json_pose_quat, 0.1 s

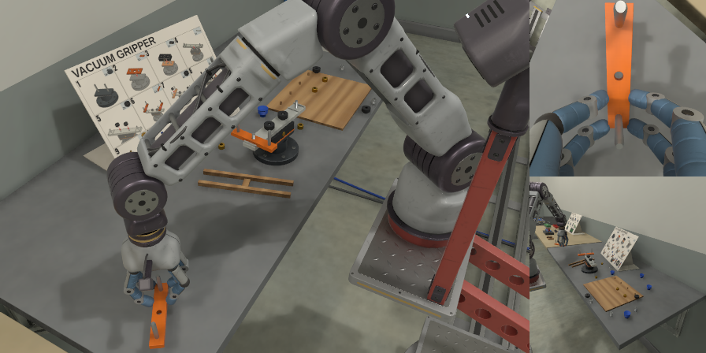R 667 461 60, 1 0 -100, 81 58 1, 19, tips 19 -16 146, 18 19 146, -18 18 147, -18 -17 146. Base. Camera 270 809 750, 36 -67 -65, -88 -47 0
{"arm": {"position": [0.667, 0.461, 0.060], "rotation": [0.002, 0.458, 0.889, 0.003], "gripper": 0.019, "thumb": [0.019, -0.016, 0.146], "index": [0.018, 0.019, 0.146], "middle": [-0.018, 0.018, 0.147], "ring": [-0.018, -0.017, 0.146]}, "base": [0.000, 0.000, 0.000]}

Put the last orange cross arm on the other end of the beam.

{"arm": {"position": [0.668, 0.456, 0.062], "rotation": [0.000, 0.456, 0.890, 0.001], "gripper": 0.004, "thumb": [0.019, -0.006, 0.143], "index": [0.018, 0.006, 0.141], "middle": [-0.018, 0.003, 0.141], "ring": [-0.018, -0.003, 0.142]}}
